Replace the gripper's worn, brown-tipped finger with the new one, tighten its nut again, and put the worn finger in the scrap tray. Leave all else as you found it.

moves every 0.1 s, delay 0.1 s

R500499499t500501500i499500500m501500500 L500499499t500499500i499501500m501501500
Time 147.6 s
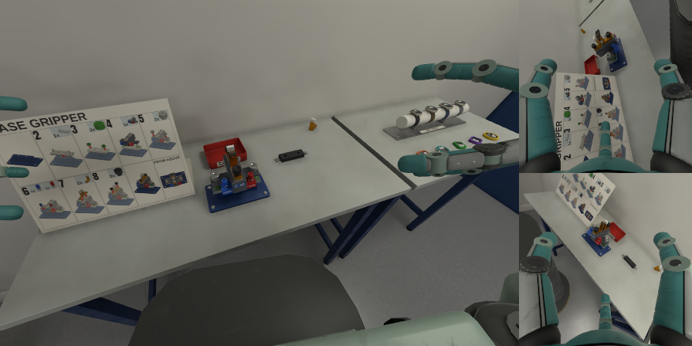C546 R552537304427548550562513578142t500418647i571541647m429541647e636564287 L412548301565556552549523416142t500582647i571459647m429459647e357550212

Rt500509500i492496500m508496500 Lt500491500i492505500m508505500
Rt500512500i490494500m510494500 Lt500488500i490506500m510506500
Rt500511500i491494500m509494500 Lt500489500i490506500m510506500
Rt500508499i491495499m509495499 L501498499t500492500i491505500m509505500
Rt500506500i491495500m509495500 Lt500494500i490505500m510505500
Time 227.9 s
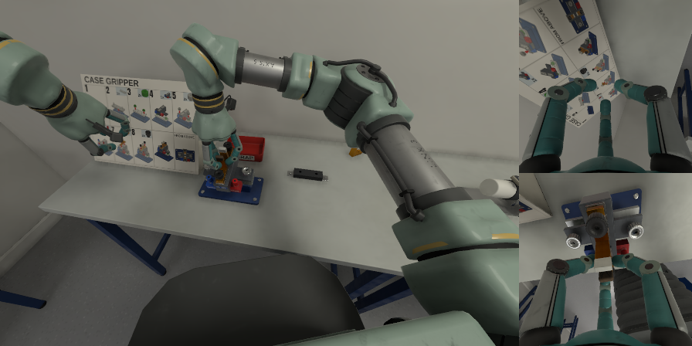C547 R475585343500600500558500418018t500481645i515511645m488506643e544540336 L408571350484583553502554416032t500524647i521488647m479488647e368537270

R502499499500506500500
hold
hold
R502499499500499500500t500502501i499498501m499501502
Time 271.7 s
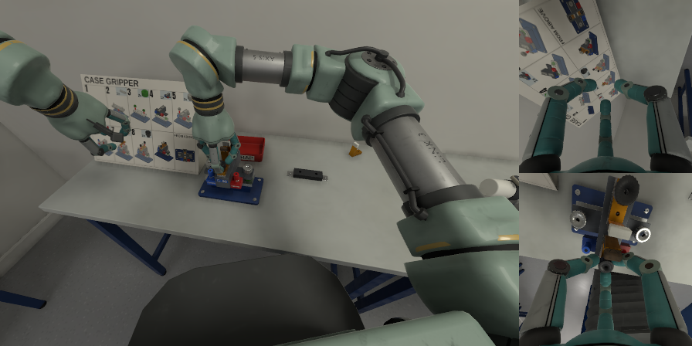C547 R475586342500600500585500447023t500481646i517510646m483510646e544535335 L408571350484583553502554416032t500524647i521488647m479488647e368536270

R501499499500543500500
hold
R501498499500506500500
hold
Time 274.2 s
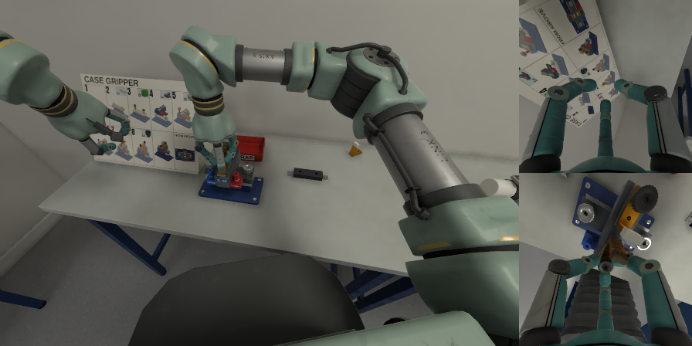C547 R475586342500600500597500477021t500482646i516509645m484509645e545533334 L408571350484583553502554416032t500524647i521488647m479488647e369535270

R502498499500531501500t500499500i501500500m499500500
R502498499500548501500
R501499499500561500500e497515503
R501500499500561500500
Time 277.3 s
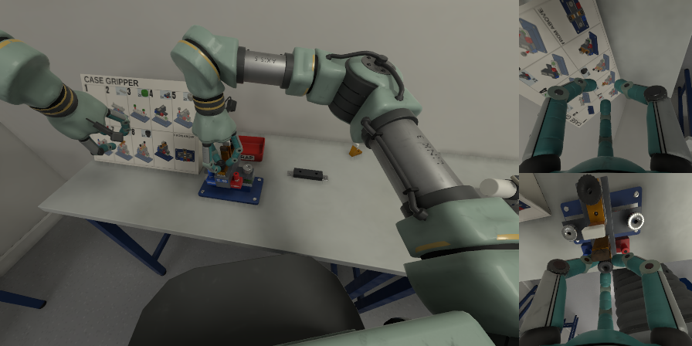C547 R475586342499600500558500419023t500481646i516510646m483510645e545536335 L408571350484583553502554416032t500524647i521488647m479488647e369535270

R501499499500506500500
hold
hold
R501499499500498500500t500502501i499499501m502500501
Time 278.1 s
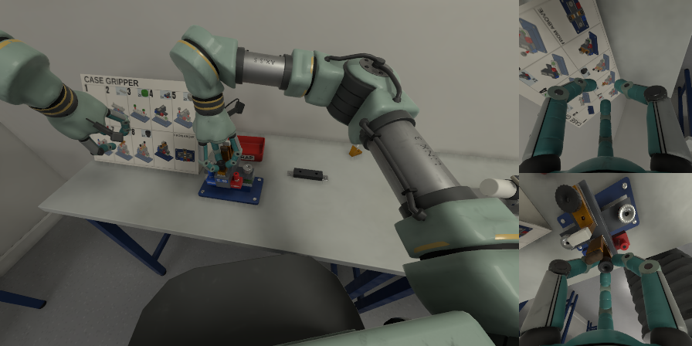C547 R475586342500600500544500410022t500482646i516510646m483509646e544537335 L408571350484583553502554416032t500524647i521488647m479488647e369535270

R502499499500452500500t500506497i492495496m508496496
R501499499500439500500
R501498499500439500500m508497497
R501498499500457501500i493495497
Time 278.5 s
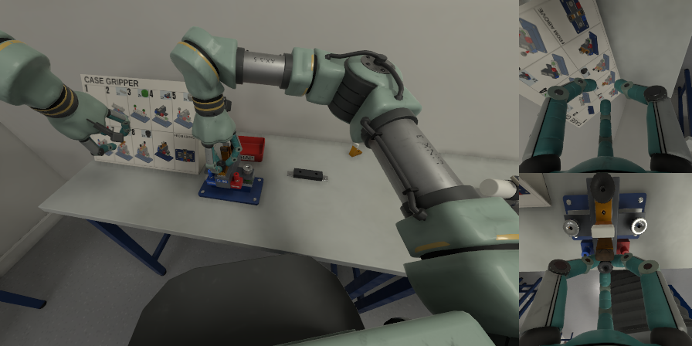C547 R475586342500600500582500443019t500482645i515509645m484508645e545535335 L408571350484583553502554416032t500524647i521488647m479488647e369536270

R501498499500478501500
hold
hold
hold
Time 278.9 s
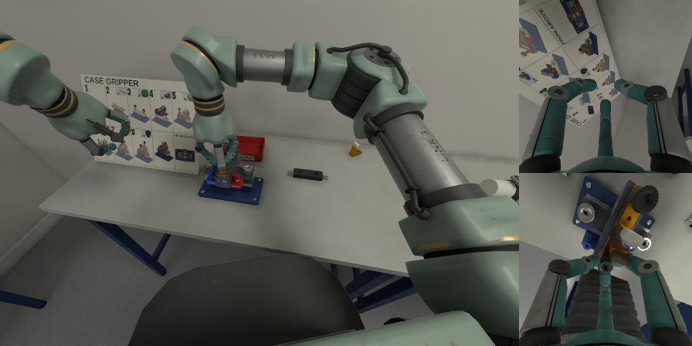C547 R475586342500600500597500478019t500482645i515509646m484509646e545533334 L408571350484583553502554416032t500524647i521488647m479488647e368536270

R502498499500506500500t500503499i496498498m504498498
R501498499500514500500t500499500i499500500m500499500
R501498499500532500500t500498500i501501500m499501500
R501499499500549500500i501501500m499501500e498511502
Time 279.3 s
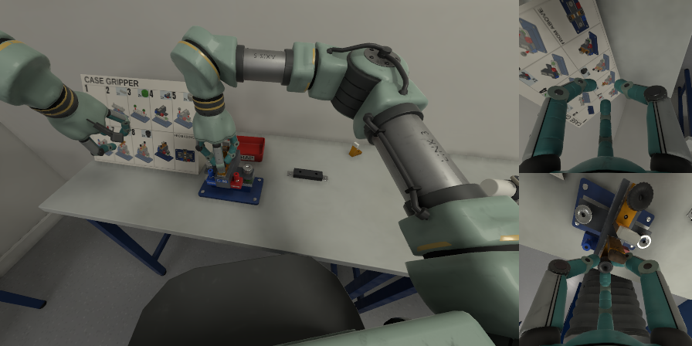C547 R475586342500600500595500468021t500481646i516509646m484509646e545533334 L408571350484583553502554416032t500524647i521488647m479488647e369536270

R501499498500561500500
R501500499500561500500
R501499499500543500500
hold
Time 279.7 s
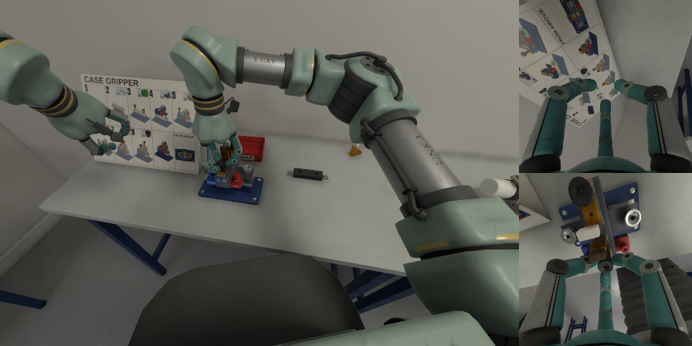C547 R475586342500600500551500414023t500480646i517510646m483510646e545536335 L408571350484583553502554416032t500524647i521488647m479488647e369535270

Rm500499500
hold
hold
Rt500499501
R501499499501498500500t500502499i496498498m504498498
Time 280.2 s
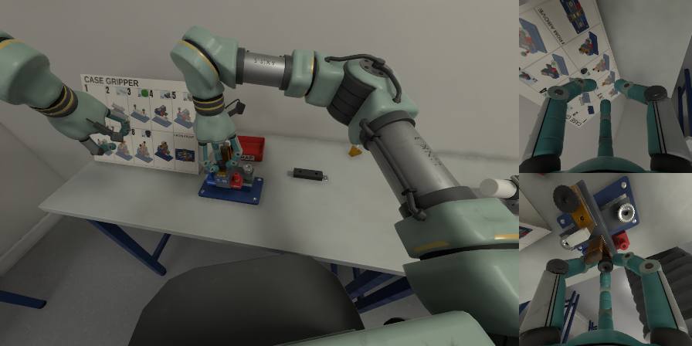C547 R475586342500600500542500409024t500480646i517510646m483510646e544537335 L408571350484583553502554416032t500524647i521488647m479488647e369535270

R501499499501495500500t500505498i492495496m508496496
R501498499500488500500t500506497i491495496m509495496
R501498499500470500500e499497499
R501498499500452500500t500504499
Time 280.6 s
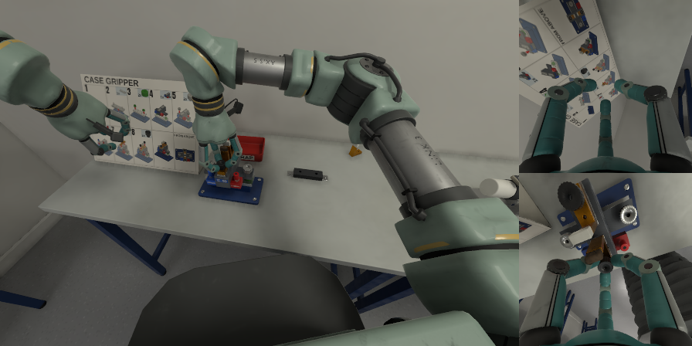C547 R475586342500600500551500414020t500482645i515509645m484508645e544537335 L408571350484583553502554416032t500524647i521488647m479488647e369535270

R501498499500439500500m508497497
R501498499500439500500m508498497
R501498499500457500500i494494497
R501498499500479501500
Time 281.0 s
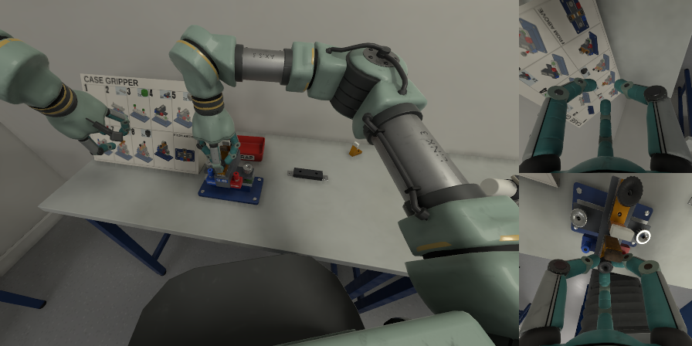C547 R475586342500600500594500467020t500482645i515510645m484508645e545533334 L408571350484583553502554416032t500524647i521488647m479488647e369535270

hold
Rt500504498m508498497
R501499499500500500500i493494496
hold
Rt500503499i495496498m506499498
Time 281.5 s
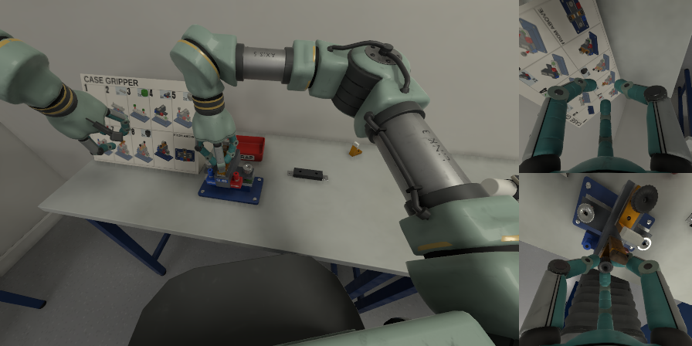C547 R475586342499600500597501477020t500482645i515509646m484508645e545532334 L408571350484583553502554416032t500524647i521488647m479488647e369535270

R501498499500505500500t500501500i498499499m502499499
R501498499500513500500t500499500i501500500m499500500
R501498499500531500500t500499500i501500500e498509502
R502499499500549500500
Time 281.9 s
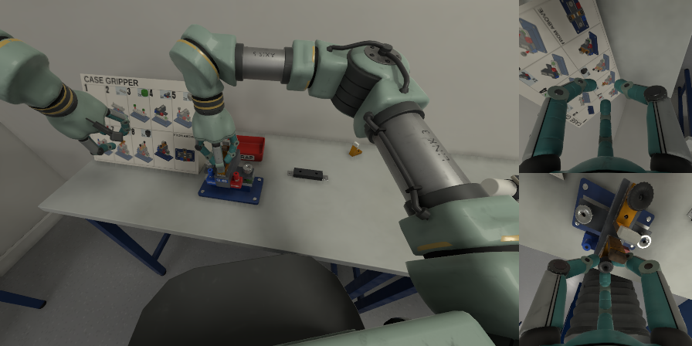C547 R475586342500600500595500468022t500481646i516510646m483509646e545532334 L408571350484583553502554416032t500524647i521488647m479488647e369535270

R502499499500561500500
R502499498500561500500
R501498499500543500500
R501499499
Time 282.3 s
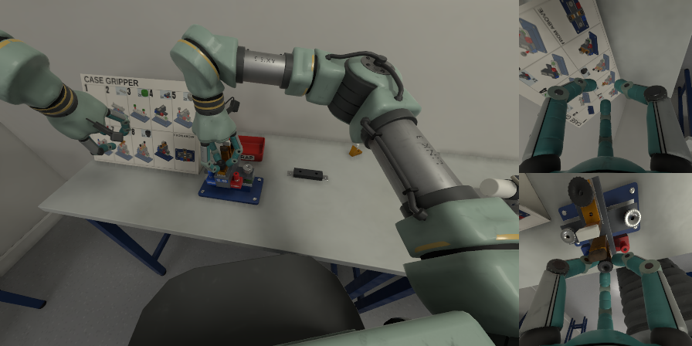C547 R475586342500600500551500414023t500481646i517510646m483509646e545536335 L408571350484583553502554416032t500524647i521488647m479488647e369535270

hold
hold
R501499499501500500500
hold
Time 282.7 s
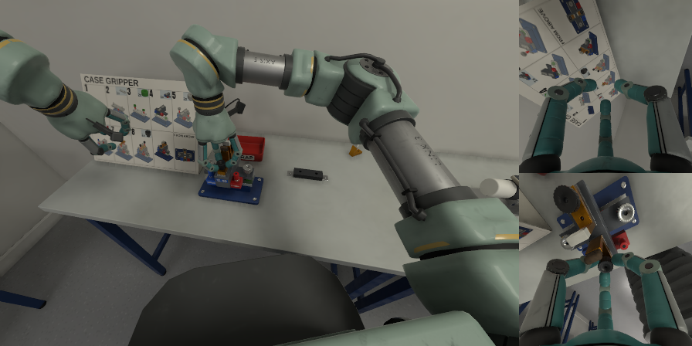C547 R475586342500600500542500409023t500481645i517509646m483509646e544537335 L408571350484583553502554416032t500524647i521488647m479488647e369535270

hold
R501499498500499500500t500502501i498499501m502500501
R501499498500497500500t500501500i497499499m502500499
R501499499500494500500t500503499i493496497m506497498
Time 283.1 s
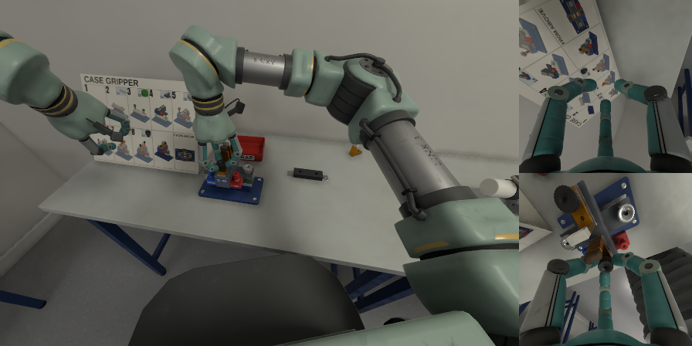C547 R475586342500600500542500409022t500481646i517509647m483509646e544537335 L408571350484583553502554416032t500524647i521488647m479488647e369535270

R502499499500488500500t500504498i493496496m507497497
R502499499500471500500
R501498499500452500500t500505498i493495497m507497497e500495499
R501498499500439500500t500504499i495496498m505498498
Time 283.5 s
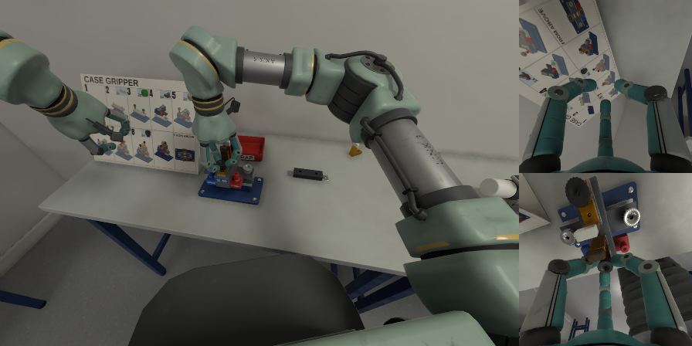C547 R475586342500600500562500422020t500482646i515509646m484508646e544536335 L408571350484583553502554416032t500524647i521488647m479488647e369535270

R501498499500439500500m506498498
R501499499500457500500t500504498i493495497
Rt500505498i492495496m508497497
Ri494495497m507497497
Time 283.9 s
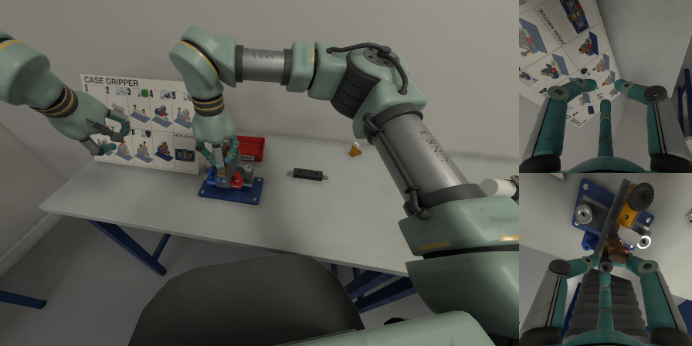C547 R475586342500600500597500475020t500482646i515509646m484508646e545533334 L408571350484583553502554416032t500524647i521488647m479488647e368536270

Rt500503499i495496498m505498498
hold
Rt500502499i496497498m504498499
R501498499500505501500t500501499i498499499m501499499
R501498499500512501500t500499500i501500500m499500500
R502499499500531500500t500498500i502501500m498501500
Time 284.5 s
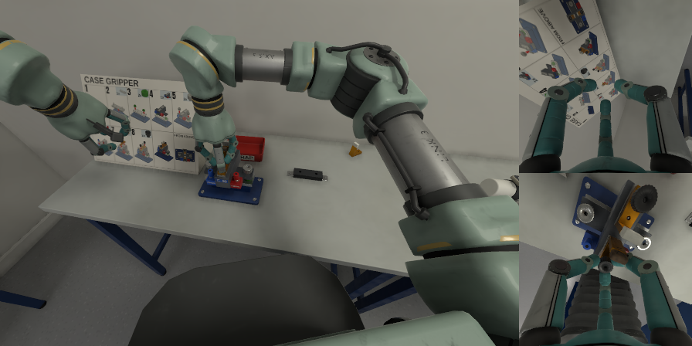C547 R475586342500600500597500475020t500482646i516509646m484508646e545533334 L408571350484583553502554416032t500524647i521488647m479488647e368536270

R502499499500548500500
R501499499500561500500e496515503
R501499499500561500500
R501499499500543500500i501501500
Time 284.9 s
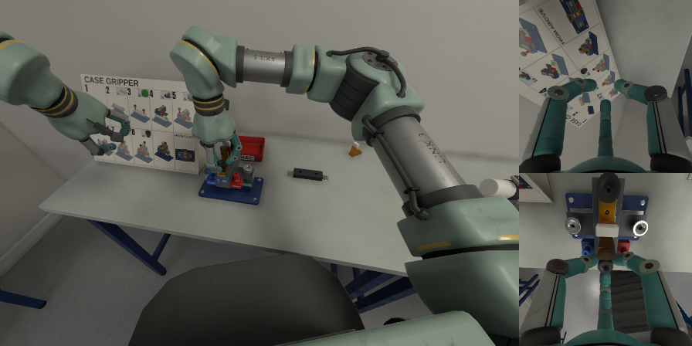C547 R475586342500600500573500432024t500480646i517510646m482509646e545535335 L408571350484583553502554416032t500524647i521488647m479488647e369536270

R501499498500522500500t500499500m499501500
hold
hold
hold
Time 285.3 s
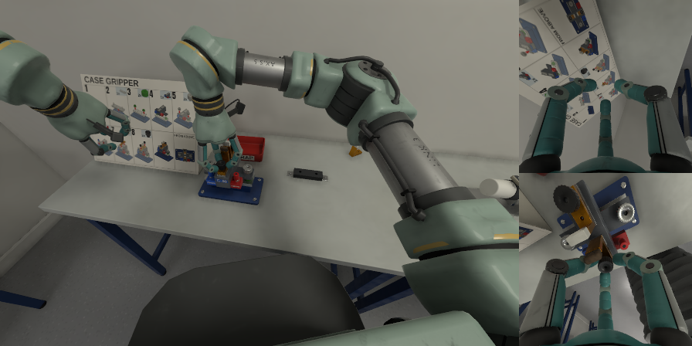C547 R475586342500600500541500409026t500479646i518511646m482510646e544538335 L408571350484583553502554416032t500524647i521488647m479488647e369536270

R502499499500498500500t500502501i497498500m503499500
R502499500500497500500t500503501
R502498500500494500500t500501500i499499500m501500500
R501498499500488500500t500503499i495497498m504498499
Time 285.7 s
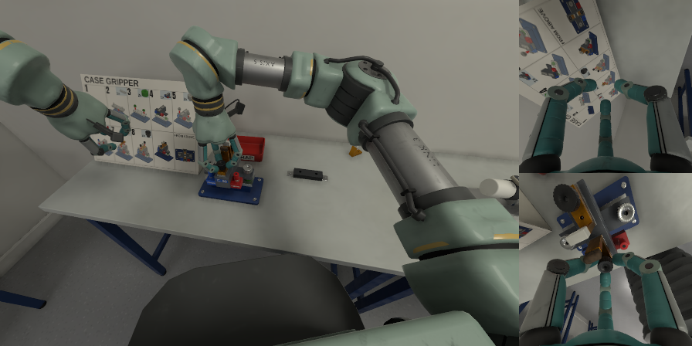C547 R475586342500600500543500410023t500480647i517510647m483510646e544538335 L408571350484583553502554416032t500524647i521488647m479488647e369535270

R501499499500470500500t500506497i492495496m508495496
R501499499500452500500t500507497i490494495m510495495
R501498499500439501500t500507497m509495496
R501498499500439501500
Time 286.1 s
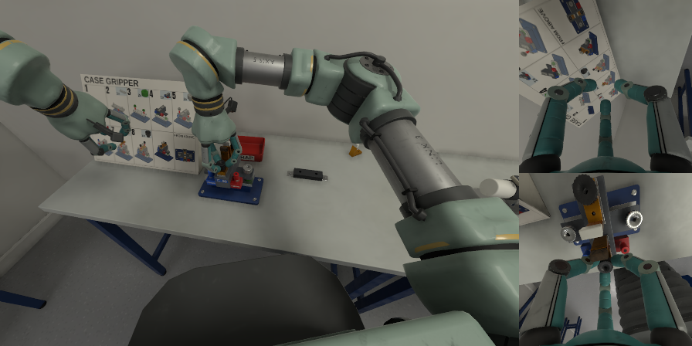C547 R475586342500600500569500428020t500482646i515509646m484508646e544536335 L408571350484583553502554416032t500524647i521488647m479488647e369536270

R501498499500457501500m509497497
R501498499500479500500i492493496m509497496
hold
hold
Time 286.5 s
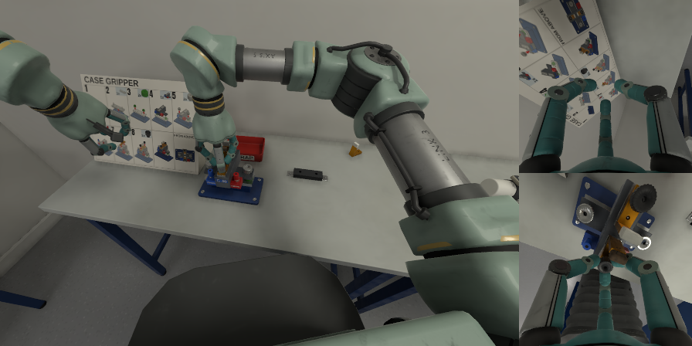C547 R475586342500600500597500477019t500482646i514509646m484508646e545532334 L408571350484583553502554416032t500524647i521488647m479488647e368536270

Rt500503499i495495498m506498498
Ri496496498m505499498
R501498499500505500500t500501499i499499499m502500499
R501498499500513500500t500499500i501500500m499500500
R501498499500531500500t500498500i502501500m498501500e498510502
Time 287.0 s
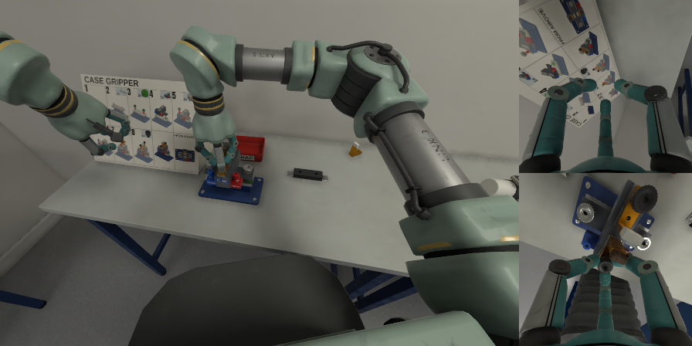C547 R475586342500600500597500476020t500482646i515509646m484509646e545532334 L408571350484583553502554416032t500524647i521488647m479488647e368536270

R501499499501549500500
R501499499501561500500
R501499498500561500500
R501499498500543500500i501501500
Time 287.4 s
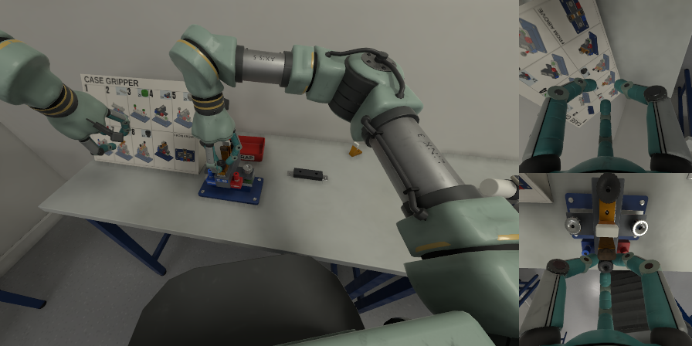C547 R475586342500600500573500431024t500480646i517510646m482510646e544535335 L408571350484583553502554416032t500524647i521488647m479488647e369535270

hold
hold
Rt500499500i501500500m499501500
hold
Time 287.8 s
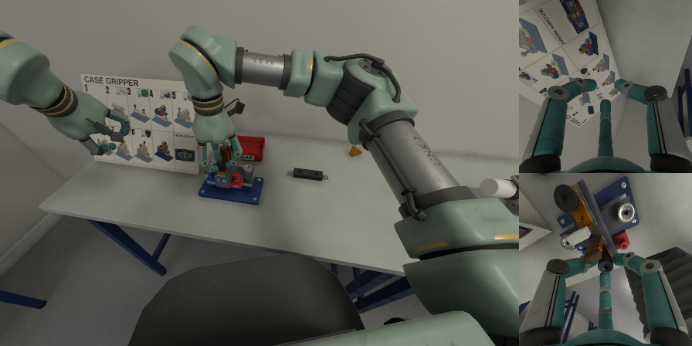C547 R475586342500600500542500409026t500479646i518511646m482510646e544537335 L408571350484583553502554416032t500524647i521488647m479488647e369535270

Rt500503500i497498500m503499500
Rt500502500i496498499m504498499
R502499499500498501500i498499500m502499500
R502499499500495501500t500501500i498498499m502499499
R502499499500488500500t500504498i494496497m505497497
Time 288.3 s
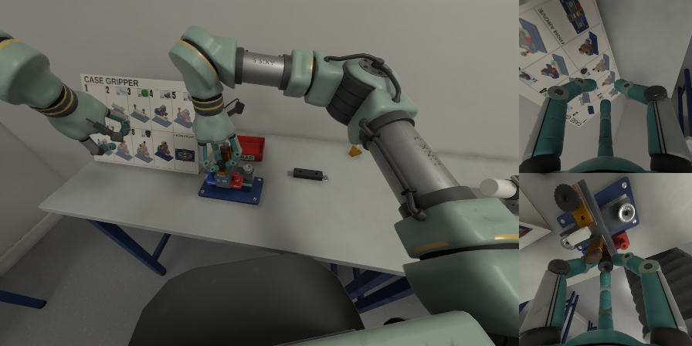C547 R475586342500600500543500410022t500481646i516510646m484509646e544537335 L408571350484583553502554416032t500524647i521488647m479488647e369535270

R501499499500471500500t500506498i492495496m507496497
R501498499500452500500m508496497
R501498499500439500500m508497497
R501498499500438500500t500505498i492495497e499492498
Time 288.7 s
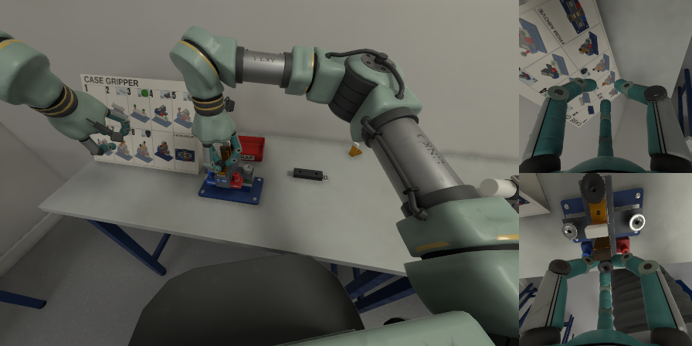C547 R475586342500600500569500427020t500482646i515509646m484508646e545535335 L408571350484583553502554416032t500524647i521488647m479488647e369535270

R501498499500457500500t500506497i492494496m509496496
R501498499500479501500
hold
hold
